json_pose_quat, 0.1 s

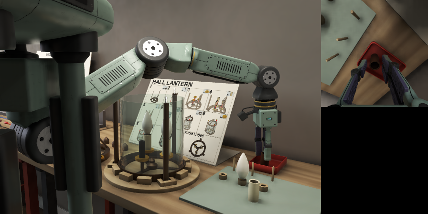R 564 -573 57, 1 -7 -100, 100 9 1, 38. Base. Camera -378 -348 367, 98 12 -18, 12 -99 0
{"arm": {"position": [0.564, -0.573, 0.057], "rotation": [0.028, 0.675, 0.737, -0.022], "gripper": 0.038}, "base": [0.000, 0.000, 0.000]}

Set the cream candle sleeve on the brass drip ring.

{"arm": {"position": [0.559, -0.572, 0.080], "rotation": [0.028, 0.686, 0.726, -0.022], "gripper": 0.035}}
